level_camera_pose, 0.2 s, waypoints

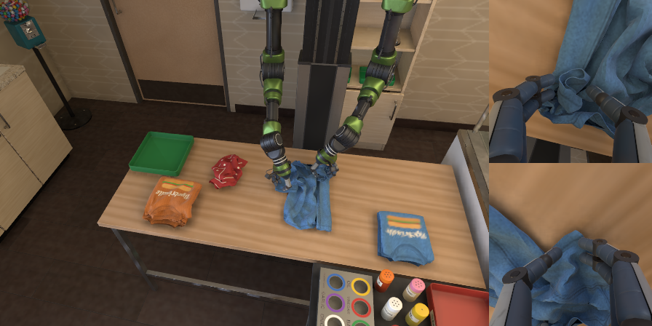R 98 1159 936, -1 100 2, -61 -2 79, 23, tips 0 -20 146, 12 19 147, -12 20 147. L 293 1143 980, 0 100 0, -100 0 -8, 43, tips 0 31 146, 12 -29 147, -12 -29 147. Base. Camera 1190, -4 73 68, 100 6 0
R525790484499600502439498579023t500500500i500500500m500500500 L573786495500600500400500492043t500500500i500500500m500500500 B500500500

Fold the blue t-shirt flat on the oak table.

R524792484499600502439498579022 L573788495501600500400501492042t500499500
